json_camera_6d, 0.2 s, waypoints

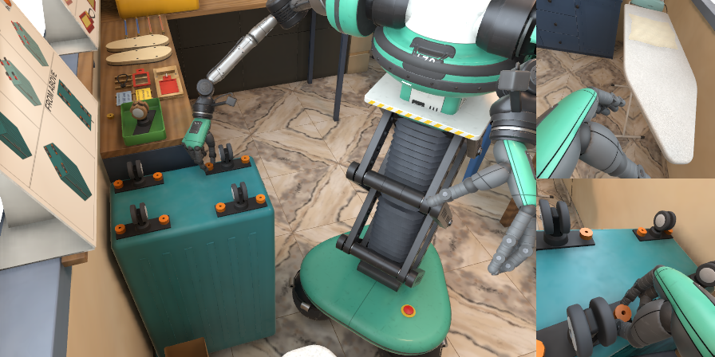R -176 -43 1279, 23 79 56, -50 60 -63, 9, tips 15 30 124, 16 65 126, 7 44 66, -9 40 58, -21 40 52. L 270 73 588, -66 68 32, -51 -71 48, 96, tips 15 12 123, 21 -106 124, 4 -106 125, -13 -107 122, -28 -104 102. Base. Camera 1568, -2 -73 -68
{"right": {"position": [-0.176, -0.043, 1.279], "rotation": [0.831, 0.139, -0.538, -0.504, 0.595, -0.626], "gripper": 0.009, "thumb": [0.015, 0.030, 0.124], "index": [0.016, 0.065, 0.126], "middle": [0.007, 0.044, 0.066], "ring": [-0.009, 0.040, 0.058], "little": [-0.021, 0.040, 0.052]}, "left": {"position": [0.270, 0.073, 0.588], "rotation": [-0.552, -0.154, -0.820, -0.511, -0.715, 0.478], "gripper": 0.096, "thumb": [0.015, 0.012, 0.123], "index": [0.021, -0.106, 0.124], "middle": [0.004, -0.106, 0.125], "ring": [-0.013, -0.107, 0.122], "little": [-0.028, -0.104, 0.102]}, "base": [0.000, 0.000, 0.000]}

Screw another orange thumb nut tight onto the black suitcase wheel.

{"right": {"position": [-0.178, -0.041, 1.279], "rotation": [0.936, -0.038, -0.351, -0.238, 0.665, -0.708], "gripper": 0.011, "thumb": [0.015, 0.028, 0.124], "index": [0.016, 0.066, 0.126], "middle": [0.007, 0.044, 0.067], "ring": [-0.009, 0.040, 0.059], "little": [-0.021, 0.040, 0.053]}, "left": {"position": [0.269, 0.073, 0.588], "rotation": [-0.553, -0.153, -0.819, -0.511, -0.714, 0.478], "gripper": 0.096, "thumb": [0.015, 0.012, 0.123], "index": [0.021, -0.106, 0.124], "middle": [0.004, -0.106, 0.125], "ring": [-0.013, -0.107, 0.122], "little": [-0.028, -0.104, 0.102]}, "base": [0.000, 0.000, 0.000]}
